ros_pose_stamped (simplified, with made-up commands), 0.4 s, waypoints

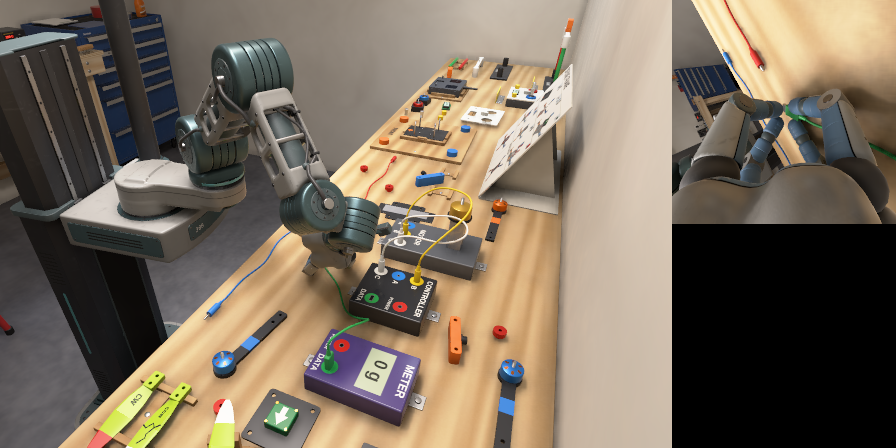R 455 -17 25, -40 61 -68, -32 -79 -52, 17, tips 0 -15 155, 22 0 155, 0 21 156, -14 0 154. Base. Camera 677 -719 570, -22 81 -55, 96 26 1
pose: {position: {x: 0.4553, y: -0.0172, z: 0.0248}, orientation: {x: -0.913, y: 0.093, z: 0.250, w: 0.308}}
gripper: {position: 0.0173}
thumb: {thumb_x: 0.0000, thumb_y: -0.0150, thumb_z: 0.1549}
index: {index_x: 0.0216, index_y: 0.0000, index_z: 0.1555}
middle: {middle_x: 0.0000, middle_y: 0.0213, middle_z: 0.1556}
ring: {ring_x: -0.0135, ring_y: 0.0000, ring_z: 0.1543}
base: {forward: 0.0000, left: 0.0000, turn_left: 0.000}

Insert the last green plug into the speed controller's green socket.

pose: {position: {x: 0.4559, y: -0.0202, z: 0.0355}, orientation: {x: -0.914, y: 0.103, z: 0.246, w: 0.306}}
gripper: {position: 0.0027}
thumb: {thumb_x: 0.0000, thumb_y: -0.0151, thumb_z: 0.1554}
index: {index_x: 0.0175, index_y: 0.0000, index_z: 0.1546}
middle: {middle_x: 0.0000, middle_y: 0.0163, middle_z: 0.1547}
ring: {ring_x: -0.0139, ring_y: 0.0000, ring_z: 0.1543}
